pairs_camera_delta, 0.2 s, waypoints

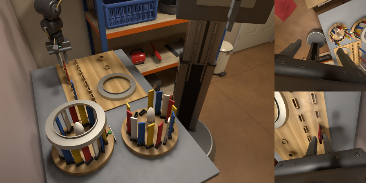R -389 -154 1048, 0 73 68, -89 31 -33, 20. L 288 -157 483, 0 73 68, -99 -10 10, 110. Base. Camera 759, 0 -73 -68

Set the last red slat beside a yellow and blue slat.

R: position x=+0 y=+9 z=+9 rotation rx=-0.2 ry=-0.2 rz=+0.2 | L: position x=+0 y=+0 z=+0 | base forward=+0 left=+0 turn_left=+0.0
